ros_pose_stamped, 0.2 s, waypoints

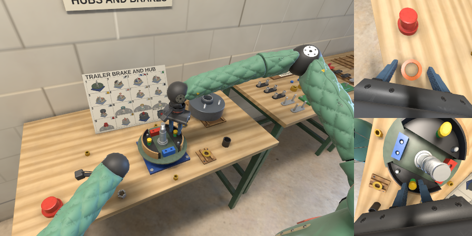R 682 177 118, 0 0 -100, 72 69 0, 29. L 545 565 42, 20 49 -85, 92 -39 0, 78. Base. Camera 98 456 757, 68 -33 -66, -39 -92 6
right_pose: {position: {x: 0.6816, y: 0.1770, z: 0.1182}, orientation: {x: 0.394, y: 0.919, z: -0.002, w: 0.000}}
right_gripper: {position: 0.0287}
left_pose: {position: {x: 0.5450, y: 0.5647, z: 0.0419}, orientation: {x: -0.801, y: -0.533, z: -0.227, w: 0.153}}
left_gripper: {position: 0.0777}
base: {forward: 0.0000, left: 0.0000, turn_left: 0.000}

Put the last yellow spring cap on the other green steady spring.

right_pose: {position: {x: 0.6816, y: 0.1771, z: 0.1184}, orientation: {x: 0.394, y: 0.919, z: -0.001, w: 0.001}}
right_gripper: {position: 0.0297}
left_pose: {position: {x: 0.5449, y: 0.5647, z: 0.0419}, orientation: {x: -0.800, y: -0.533, z: -0.227, w: 0.153}}
